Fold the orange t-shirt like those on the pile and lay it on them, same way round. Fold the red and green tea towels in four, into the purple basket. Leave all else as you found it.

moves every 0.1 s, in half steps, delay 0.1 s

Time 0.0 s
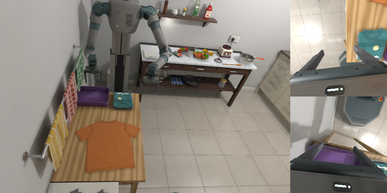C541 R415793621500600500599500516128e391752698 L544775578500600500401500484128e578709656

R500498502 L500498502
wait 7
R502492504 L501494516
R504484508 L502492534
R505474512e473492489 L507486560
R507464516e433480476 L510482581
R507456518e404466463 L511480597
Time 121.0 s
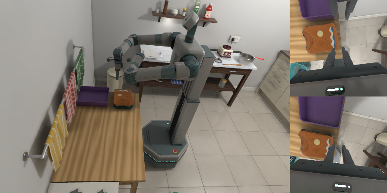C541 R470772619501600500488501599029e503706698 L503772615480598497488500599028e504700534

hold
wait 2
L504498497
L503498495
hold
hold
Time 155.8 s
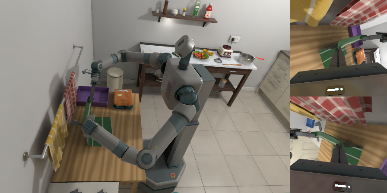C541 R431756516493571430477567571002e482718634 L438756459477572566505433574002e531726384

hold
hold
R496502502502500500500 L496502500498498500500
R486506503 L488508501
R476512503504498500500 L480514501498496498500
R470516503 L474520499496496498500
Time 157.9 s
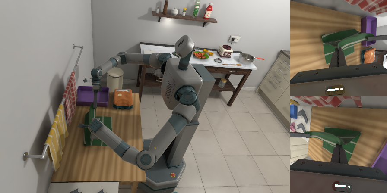C541 R438777521503583444481556581002e481722631 L448777463484583554490445583002e532731385

R544536510510500496500 L546538502
R542538508510500496500 L546538502492500494500e514504491
R542538508510502498500 L546538500492498494500e516506491
R544538508510502498500 L544536500492498494500
R544538510510502498500 L544538500494498494500
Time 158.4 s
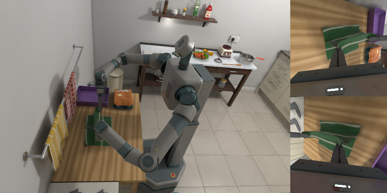C541 R447785522505586449483551584002e483724632 L457785464487586550488449585002e536733384

R542538510508500498500 L544538502494500494500
R540540510508500498500 L542538500492500494500
R540542508508500498500 L542540500492500494500
R540542508510502498500 L542542500492500494500
R540542508 L540542500
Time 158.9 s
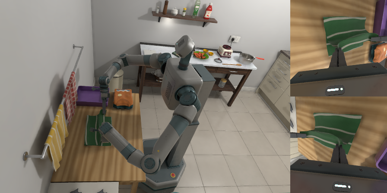C541 R455794523507588453484547586002e485728632 L465794466490588546486453587002e539736383

R538542510508500500500 L540540500494498496500
R536542508508500500500 L536540498494498496500
R530538509 L532538499
R526534507506502500500 L528536499494500498500
R520530507 L524530499
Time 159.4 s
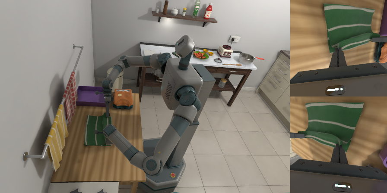C541 R462803524508590457484544588002e486731632 L472803466492590544485456588002e543740383

R516524507 L518522497
R512518507504500502500 L514516495
R508510506 L510510496
hold
hold
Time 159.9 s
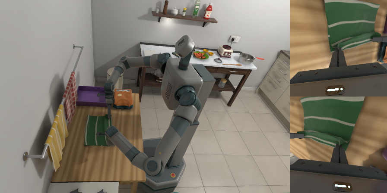C541 R465807524507590458484543589002e488734632 L475807467492590543485457589002e545742383

hold
R502490506 L502490496
R500480506500502500500 L500482494
R498468504 L496468494
R494458504498502502500 L494458494500500502500
R490446504498502502500 L490444494
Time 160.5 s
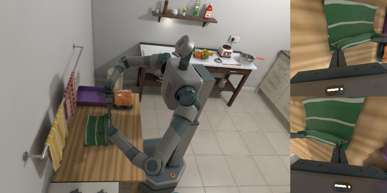C541 R465804524507590457484543589002e488733633 L474804467492590543485457589002e545741383

R488436505498504502500 L484434495500502504500
R484430503498504502500 L480428495500502504500
R480430503498504502500e486464507 L478430495502502504500
R478432501496502504500e488464507 L474432493502500504500e478466495
R474432501496502504500 L470432493502500506500
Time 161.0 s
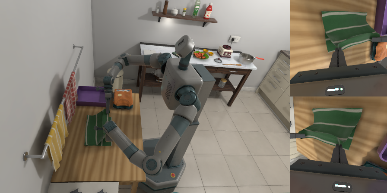C541 R461791524505589454485546588002e486728635 L470791467490589544487455588002e542737382

R470432499494502508500 L466430492502502508500
R466430500494502510500 L462430494503502512500
R460430500494502510500 L458430492503502512500
R456430498494502510500 L454430492503502514500
R452434498493502512500 L450432492503502514500
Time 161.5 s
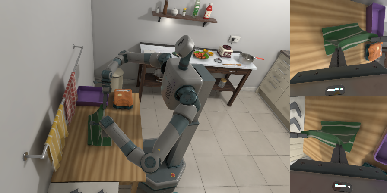C541 R454777523499587450483549586002e484721636 L462777466485587547492452587002e538730381

R448438496493502512500 L448438490503502514500
R446444496493502512500 L444444490505500514500
R442450497493502512500 L441452489505502514500
R440462497493500514500 L439464489505502514500
R438472497491500514500 L435470489505502516500
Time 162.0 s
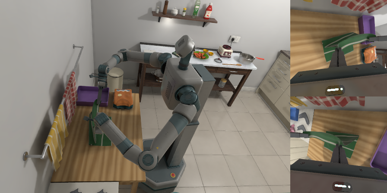C541 R442766522492583445479552583002e483717636 L450766464478584550498448585002e534726382

R432478495489500517500 L429478489505502518500
R428482495489500517500 L425482487507502520500
R426486493489500519500 L425484487507504522500
R428490495489500517500 L429490487507504520500
R436504495493500512500 L437504487505502514500
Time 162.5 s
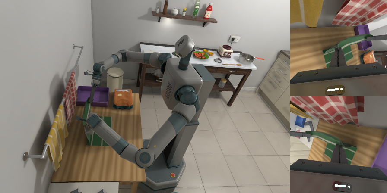C541 R427762520484577439472556578002e482717635 L434762462469577555508444583002e529727385

R444518496 L446518490502500508500
R456532498 L454530490e479508525
R466538500e493514480 L464538492e481508523
R476536501500502502500 L476536493
R484528501 L486528495
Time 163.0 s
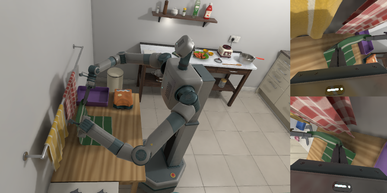C541 R417768519481575436470557576002e481721630 L423768461467575557511443581002e525729390

R492516502 L494516494
R498508502
hold
L502498496
hold
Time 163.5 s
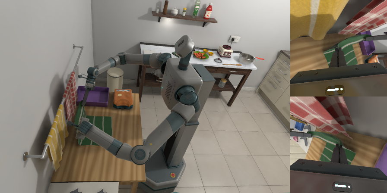C541 R415771519481575436470557576002e480722629 L422771461466575557511443581002e524730392

hold
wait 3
R506494504502500498500 L506494498
R510490504502500496500 L510490498500498496500
R514484505504502494500 L518486499500498492500
R520482505504502490500 L522482499500498490500
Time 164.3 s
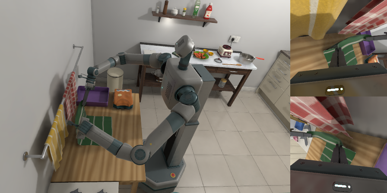C541 R416770519482575437471557576002e480722629 L422770461467575557510443581002e524730392

R526480507505502488500 L530480501497500486500
R534482508505502484500 L534480502497498484500
R538482508507502482500 L540482504497498480500
R544486510507500480500 L546486504499498478500
R548490510509500480500 L550490504497500478500
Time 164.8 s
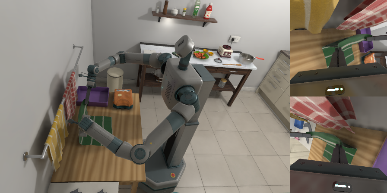C541 R422767520491579440478558579002e479719629 L429767462476579556502443582002e523726391

R552496510509502480500 L552496506497500478500
R556502510509502480500 L554502506495500478500
R558508509509502480500 L558510503495500476500
R560514509511502479500 L560514503495500476500
R562518509511502479500 L562518503497500478500
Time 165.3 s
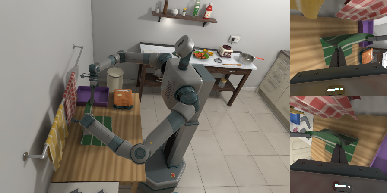C541 R432768521501583444486556582002e479718630 L439768464488583554494445583002e523725390

R562522509511502479500e498500496 L560522503495500478500
R562524509509500480500e500502498 L560524503495500478500
R556526510509500482500 L558526503495500480500
R554528510509500486500 L554530504495500484500
R552532510510500490500 L550532504493502488500
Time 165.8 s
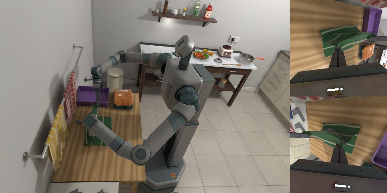C541 R444773522513585449494552585002e479718630 L451773465501585552486449585002e525726390

R550536508508500494500 L548534502494502490500
R548540508508500494500 L548538502494500492500e514512493
R546542508508500494500 L548542502494500492500e514512493
R544542510508500494500 L546544502494500492500
R542544508508500494500 L544544502494500492500
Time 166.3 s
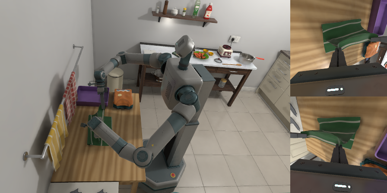C541 R455782524518587454497547588002e481722631 L461782466507587548483453587002e528730388

R540546508508500496500 L540544502
R538546508 L538544502494500498500
R536546508506500502500 L538546500
R536546506506500504500 L536548500494502502500
R534548506 L534550500
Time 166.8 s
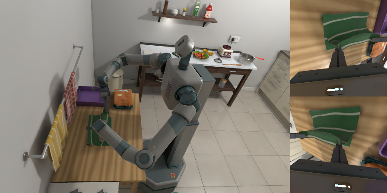C541 R462791524519588457497544590002e483726631 L468791467509588546483456588002e532733387

R530550507504500504500 L532548501494500504500
R526548507504500506500e510516504 L526548499494500506500
R522546505502500510500e510514504 L522544499494500508500
R516540505502500510500 L518540497496500508500
R512534505500500510500 L514534497498500508500
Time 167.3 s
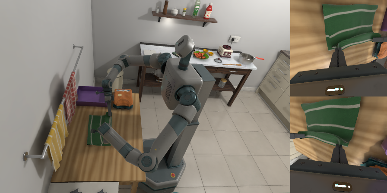C541 R467801525516590459495542590002e486730632 L473802468506590543485458589002e537738386

R508526504500500508500 L510526498498500508500
R506520504500500508500 L506520498498498506500
R504512504
hold
L504500496
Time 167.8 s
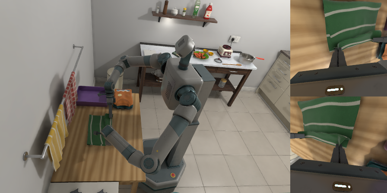C541 R468806525511590458492543590002e488732633 L475807468502590543487457589002e540741386

L504500496498500500500
R504500504502502500500
hold
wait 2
R498490502500500502500 L500488496498500502500
R496480502 L498478496
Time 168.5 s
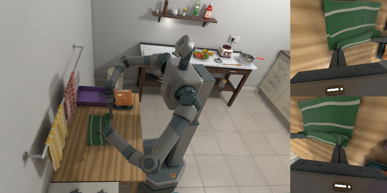C541 R468807525511590458493543590002e488732633 L475807468501590543487457590002e540741386

R492464502498500504500 L494464496500500506500
R488454501498500506500 L490454494500500506500
R482440501496500508500 L482442493502498510500
R476432499496502510500 L476432493502500510500
R470428499494502510500 L472428493503500512500
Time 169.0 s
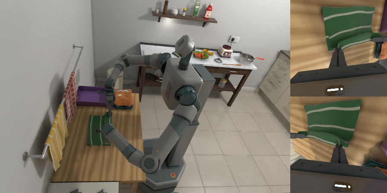C541 R466800525508590456491544589002e487729635 L473800468498590544489456589002e540739384

R468426499495500512500 L470426493503500512500
R464428498494500510500 L466428494503500512500e486468491
R462426498494500510500 L464426494505500512500e486468491
R458426496494500510500 L460426492505500512500
R454426496494500510500 L456426492505500512500
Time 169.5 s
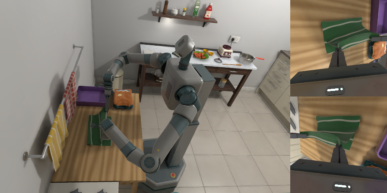C541 R459785524501588452488547587002e486723637 L465786467491588546493453588002e538733382

R450426496492500510500 L452428492505500512500
R448430496492500510500 L448430492505500512500
R444436496492500510500 L446436490505500512500
R442446495492500510500 L444442490505500512500
R438456495492500510500 L440452491505500512500
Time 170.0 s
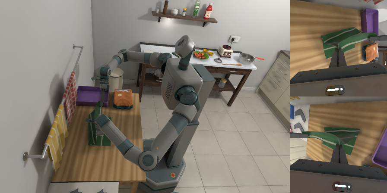C541 R448771523495585448484551584002e484718637 L455771465484585550497449586002e534727382

R434466493493500512500 L436462491505500512500
R428474493491498512500 L429472489507500514500
R424478493491498514500e489498484 L425478489507500516500
R422482493489498515500e489498484 L423480487507500518500
R424488491491498514500 L425486487507500518500
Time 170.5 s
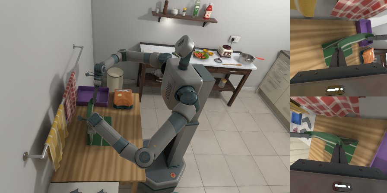C541 R433764521490581442479555581002e481716634 L440764464477581554502445584002e529726386

R430502493492498510500 L429500489
R438516493 L437514489502498508500
R448532496 L448530492
R458540498500500502500 L460538492
R470538499 L474538495
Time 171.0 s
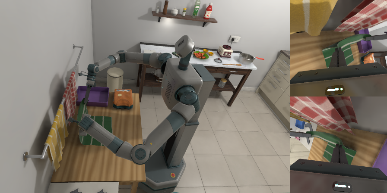C541 R418766519486577438474558578002e479718629 L426765462471577557507442582002e523727391

R482530499 L484532495
R492518500 L492518496
hold
hold
hold
